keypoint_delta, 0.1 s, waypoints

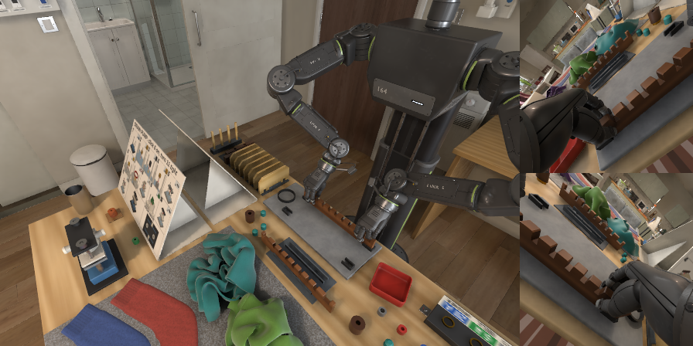R 179 699 675, -2 100 -2, -79 -3 -61, 7, tips 13 30 104, 19 49 105, 5 49 106, -8 35 47, -18 35 43. L 302 697 515, -2 100 -2, 79 3 61, 7, tips 12 -29 105, 19 -48 106, 4 -48 105, -9 -35 47, -18 -35 42. Base. Camera 734, -1 65 76, 100 2 0

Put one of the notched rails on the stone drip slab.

R500500499495500498505500506t500499500r500499501l501499501 L500500500495500496505500504t500501500m500500500r500500500l501501501 B500500500
